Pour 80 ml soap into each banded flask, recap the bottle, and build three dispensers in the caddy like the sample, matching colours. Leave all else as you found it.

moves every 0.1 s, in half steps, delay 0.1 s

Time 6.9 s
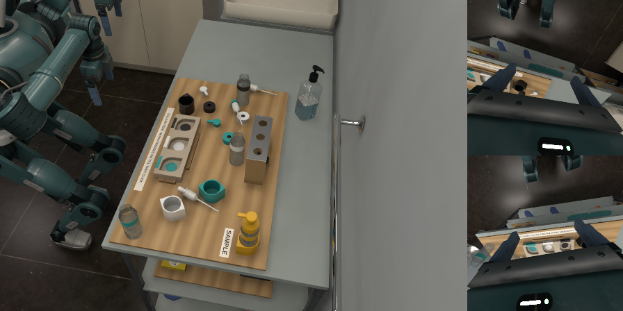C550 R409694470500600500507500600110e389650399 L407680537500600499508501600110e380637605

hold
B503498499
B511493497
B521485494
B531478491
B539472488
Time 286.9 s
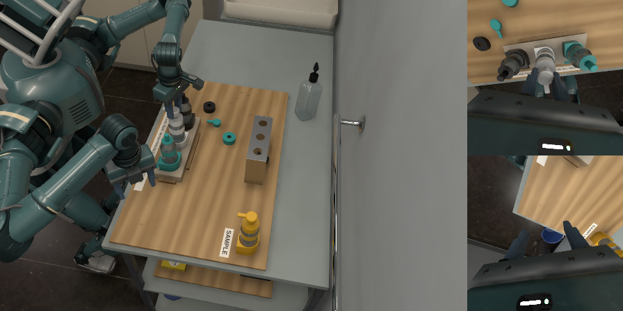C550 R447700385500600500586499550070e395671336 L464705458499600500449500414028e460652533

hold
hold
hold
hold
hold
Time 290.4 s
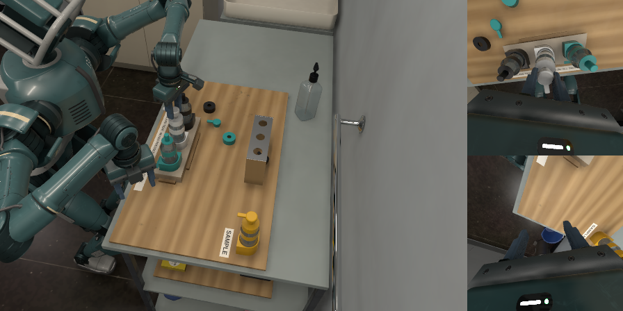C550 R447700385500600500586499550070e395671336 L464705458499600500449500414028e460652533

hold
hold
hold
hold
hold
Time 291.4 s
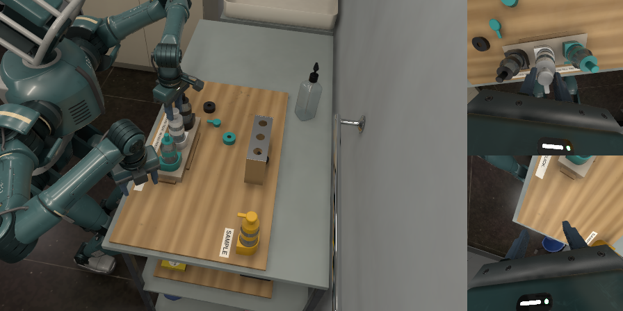C550 R449704393491598519587499549067e399673337 L464706458499600500449500414042e460653533

R525544583562504530500e530534509 L500482500
R527542585562504530500 L502464500500500500515
R527538585562504532500 L513450504500494500500
R527538583562504532500 L532446509500484500500
R526536581562504532500 L562466518500468500500e493484505
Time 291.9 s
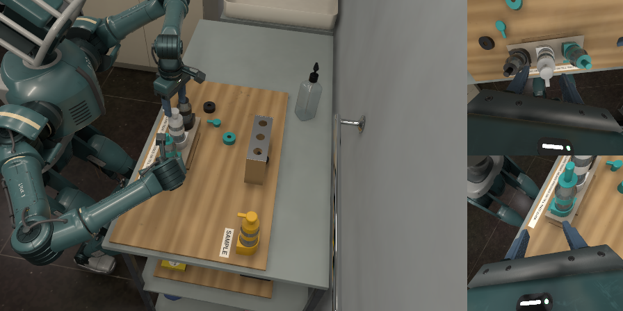C550 R456715415467565568589498545067e409686341 L467697459499600500454500411060e459650533

R528534576560504530500 L589488523500454500500
R523528561547504526500 L598510525500450500500
R515520542534502518500 L590524525502452500500
R508508523518502509500 L577542521502456498500
L566560517500460498500
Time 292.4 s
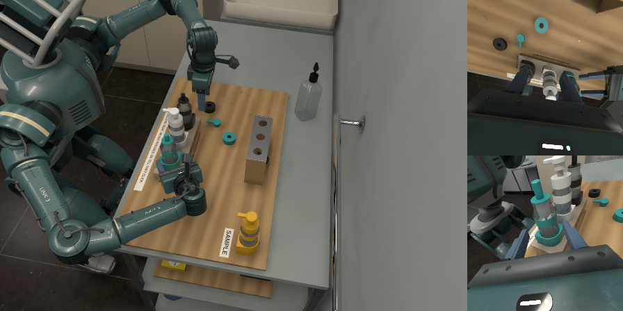C550 R461721429459526587591500542067e417701348 L490700466499600501495501400060e460652533

R500500500 L553580513500464500500
L547592512500466500500
R500500498500500500500 L543600511500468498500
L541596511500470498500
R500500500 L532578507500476500500
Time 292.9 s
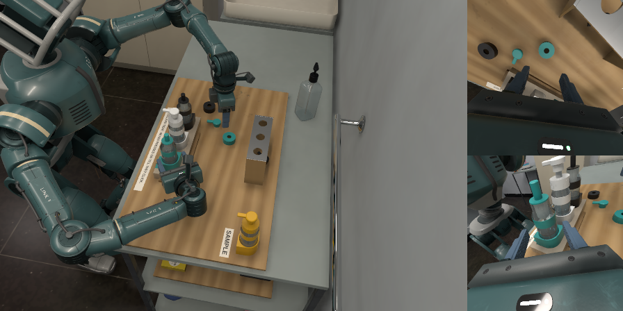C550 R461721429459526588591500542067e417701348 L503725469499600500527500404060e464664533

L523554504500484500500
L511528502500492498500
hold
hold
hold
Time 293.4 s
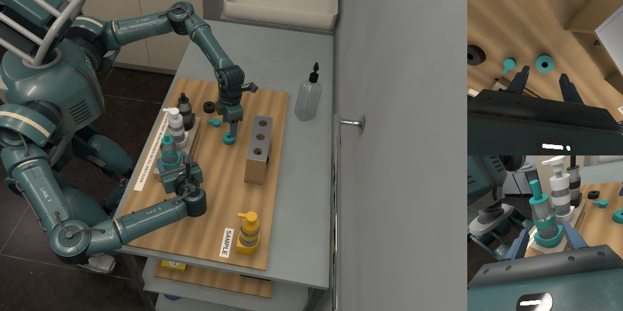C550 R461721429459526588591500542067e417701348 L506732470500600500534500406060e465668532

hold
hold
hold
hold
hold
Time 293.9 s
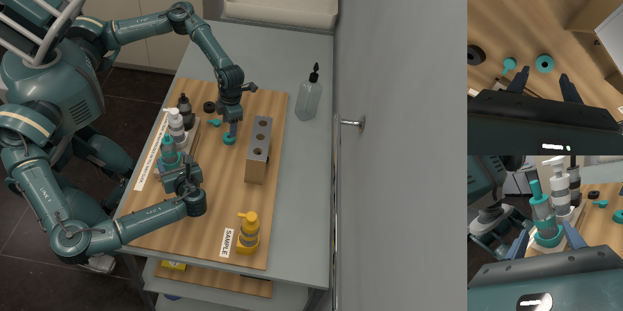C550 R461721429459526588591500542067e417701348 L506732470500600500534500406060e465667532

hold
hold
hold
hold
hold
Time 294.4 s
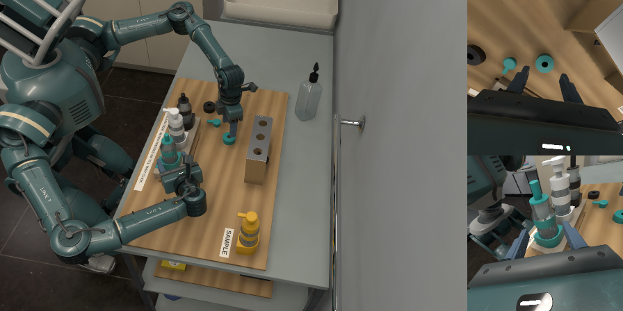C550 R461721429459526588591500542067e417701348 L506732470500600500534500406060e465667532

hold
hold
hold
L502512502
L502526502
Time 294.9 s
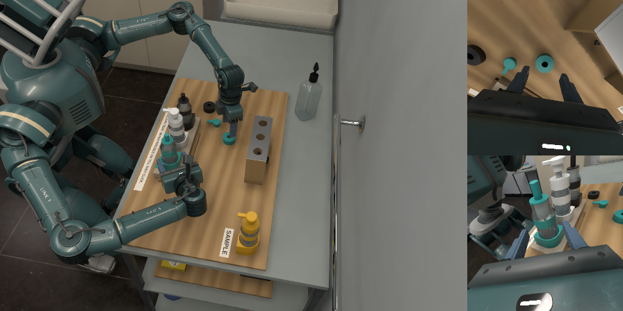C550 R461721429459526588591500542067e417701348 L506733470500600500534500406060e466668532

L502544502
L502552502
L502550502
L502536502
L500524500
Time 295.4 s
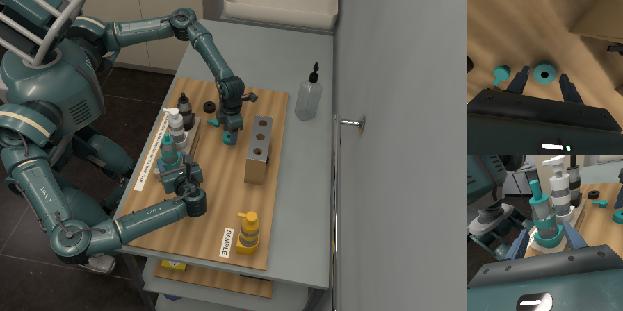C550 R462721429459526588591500542067e417701348 L506745471500600500534500406060e467674531

L500516500
hold
L500502500
L500500500500500500460
L500500500500500500460
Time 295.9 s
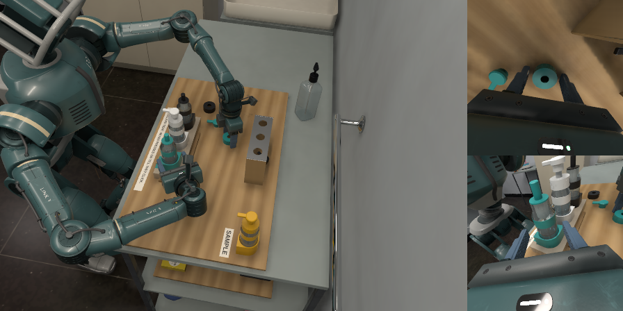C550 R461721429459526588591500542067e417701348 L507747471500600500534500406056e467675531

L500500500500500500460
L500500500500500500460
L500500500500500500490
L500500500500500500490
L500498500500500500490
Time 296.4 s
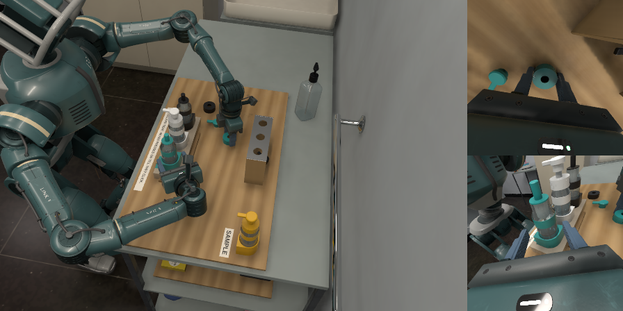C550 R461721429459526588591500542067e417701348 L507747471500600500534500406044e467675531

L500486500e498488500
L498468500e496478503
L493446497e494470503
L488426492e492462501
L479412485
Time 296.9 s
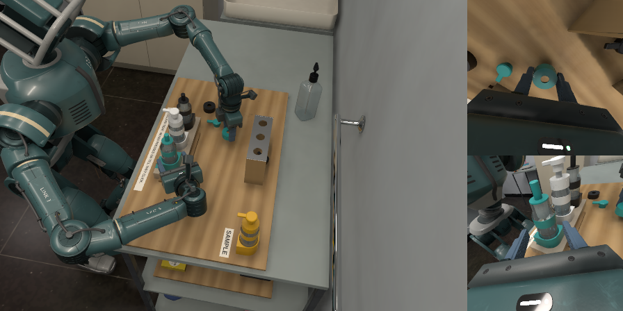C550 R462721429459526588591501542067e417701348 L505736470500600500534500406044e466668532

L472404479
L468404477
L466404478
L466404478
L465408476
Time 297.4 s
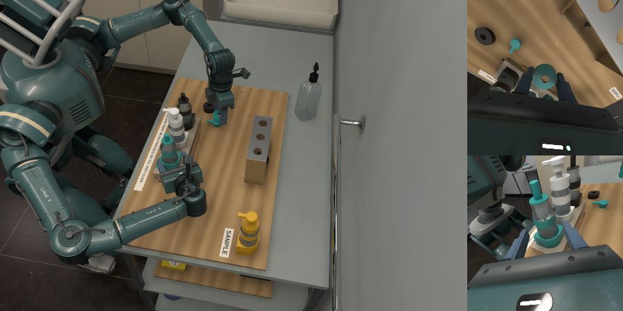C550 R461721429459526588591500542067e417701348 L497710464500600500534500406044e462656530

L458422469
L449440462
L435462455
L426482448
L421500443
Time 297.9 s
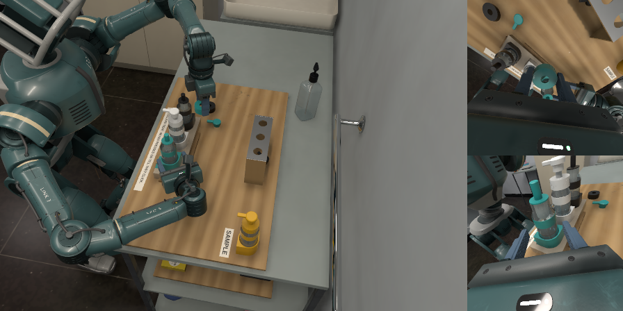C550 R461721429459526588591500542067e417701348 L482695453500600500534500406044e459647523

L419512441
L419522443e490486457
L426528446
L442524459
L465516474
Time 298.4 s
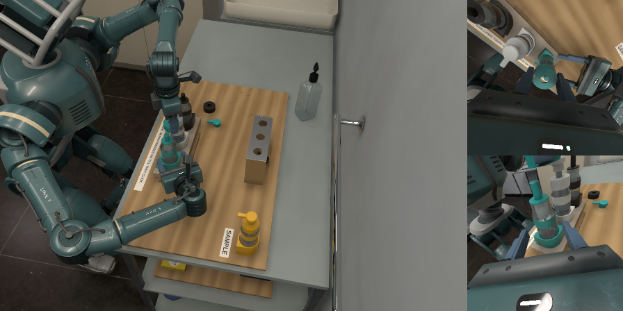C550 R461721429459526588591500542067e417701348 L462701438500600500534500406044e456645513

L483508487500500500500
hold
L500500500
hold
hold
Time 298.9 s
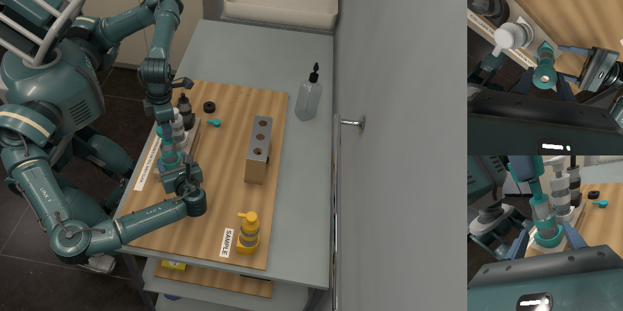C550 R461721429459526588591500542067e417701348 L460702437500600500534500406044e456645511

hold
hold
hold
hold
hold
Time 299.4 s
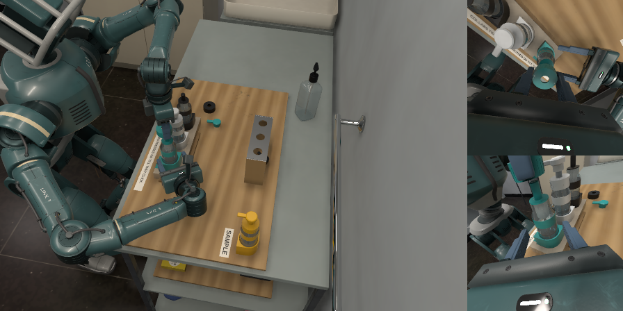C550 R461721429459526588591500542067e417701348 L460702437500600500534500406044e456645511

hold
hold
hold
hold
hold
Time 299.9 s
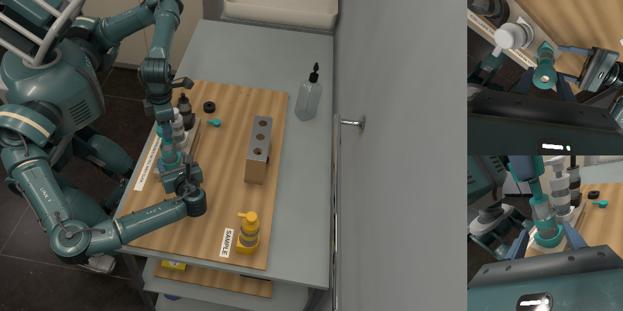C550 R461721429459526588591500542067e417701348 L460702437500600500534500406044e456645511

hold
hold
hold
hold
hold
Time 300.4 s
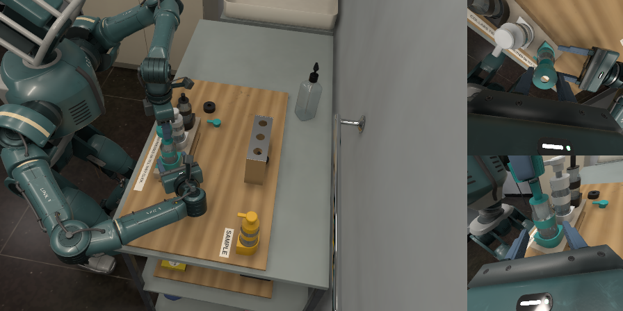C550 R461721429459526588591500542067e417701348 L460702437500600500534500406044e456645511

hold
hold
hold
hold
hold
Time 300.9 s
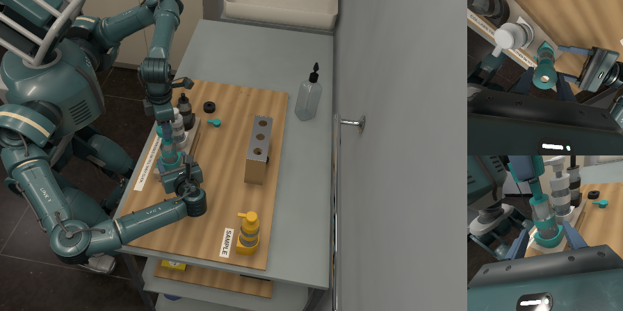C550 R461721429459526588591500542067e417701348 L460702437500600500534500406044e456645511

hold
hold
hold
hold
hold
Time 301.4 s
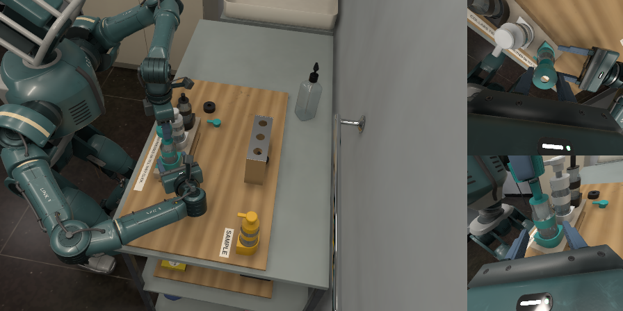C550 R461721429459526588591500542067e417701348 L460702437500600500534500406044e456645511

hold
hold
hold
hold
hold
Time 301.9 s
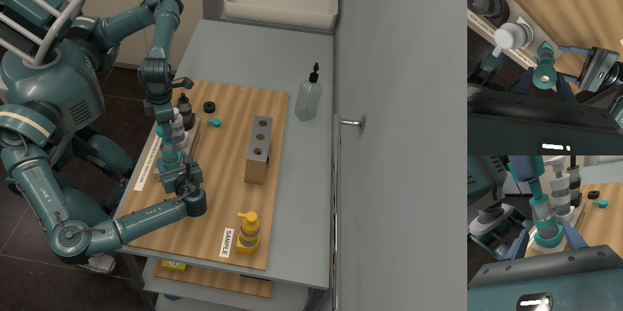C550 R461721429459526588591500542067e417701348 L460702437500600500534500406044e456645511

hold
hold
hold
hold
hold
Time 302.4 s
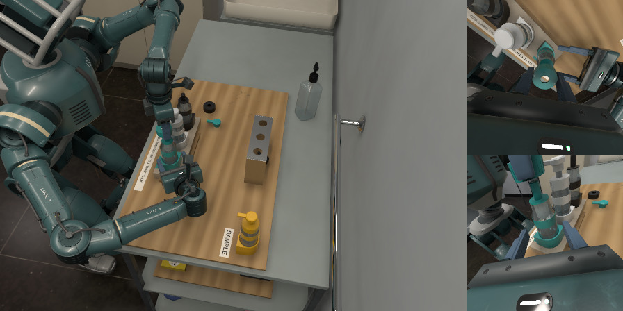C550 R461721429459526588591500542067e417701348 L460702437500600500534500406044e456645511

hold
hold
hold
hold
hold
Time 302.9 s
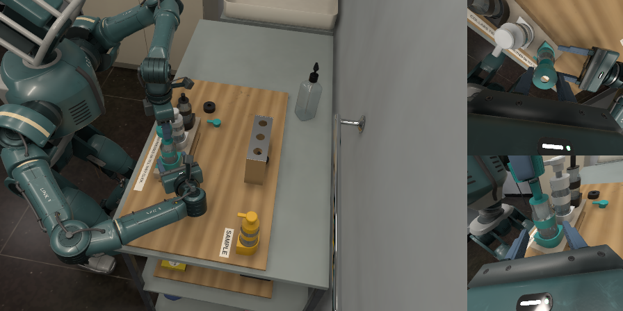C550 R461721429459526588591500542067e417701348 L460702437500600500534500406044e456645511

hold
hold
hold
hold
hold
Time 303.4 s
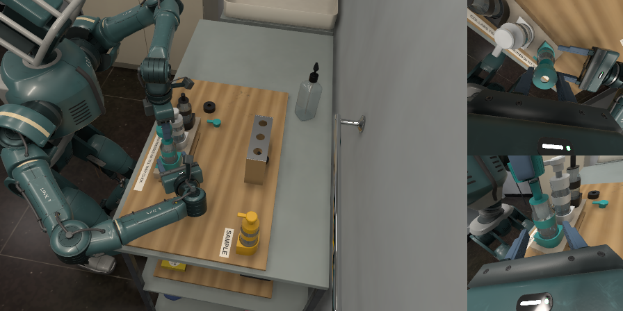C550 R461721429459526588591500542067e417701348 L460702437500600500534500406044e456645511

hold
hold
hold
hold
hold
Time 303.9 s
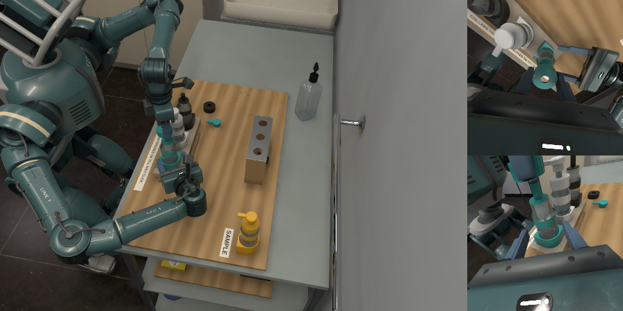C550 R461721429459526588591500542067e417701348 L460702437500600500534500406044e456645511

hold
hold
hold
hold
hold
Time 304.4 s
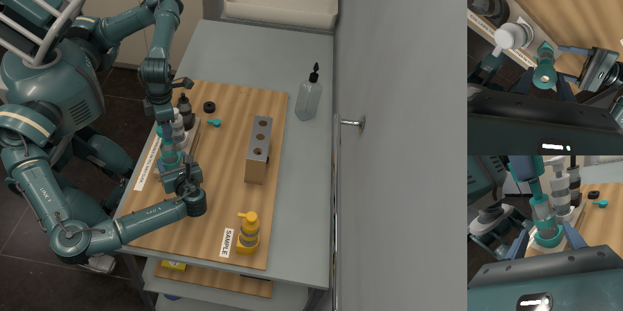C550 R461721429459526588591500542067e417701348 L460702437500600500534500406044e456645511

hold
hold
hold
hold
hold
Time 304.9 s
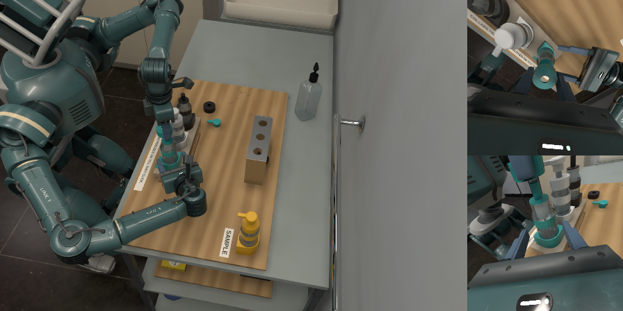C550 R461721429459526588591500542067e417701348 L460702437500600500534500406044e456645511

hold
hold
hold
hold
hold
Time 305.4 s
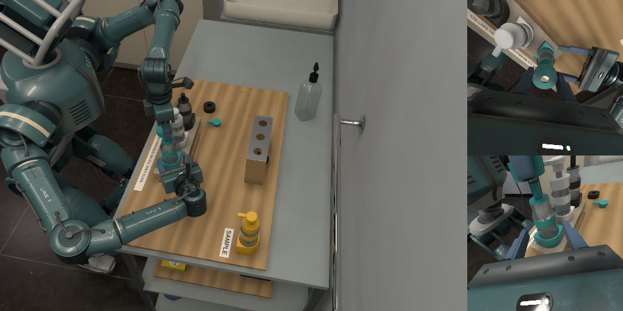C550 R461721429459526588591500542067e417701348 L460702437500600500534500406044e456645511

hold
hold
hold
hold
hold
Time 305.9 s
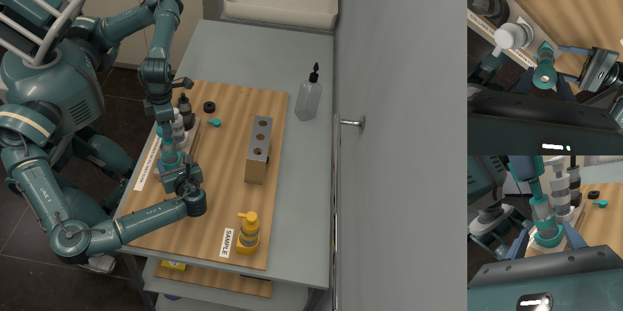C550 R461721429459526588591500542067e417701348 L460702437500600500534500406044e456645511

hold
hold
hold
hold
hold
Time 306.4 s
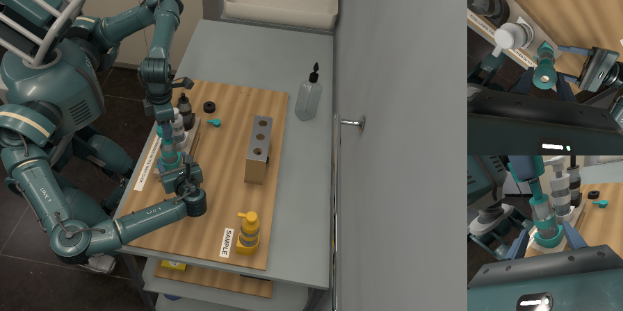C550 R461721429459526588591500542067e417701348 L460702437500600500534500406044e456645511

hold
hold
hold
hold
hold
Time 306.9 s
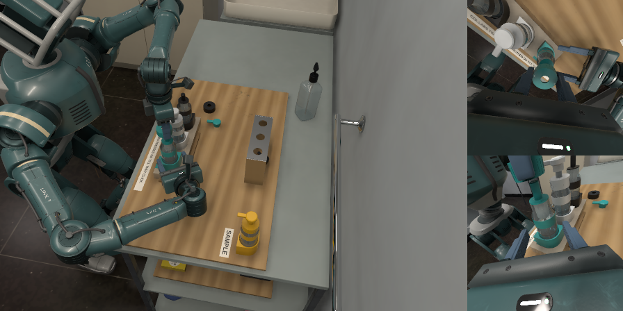C550 R461721429459526588591500542067e417701348 L460702437500600500534500406044e456645511

hold
hold
hold
hold
hold
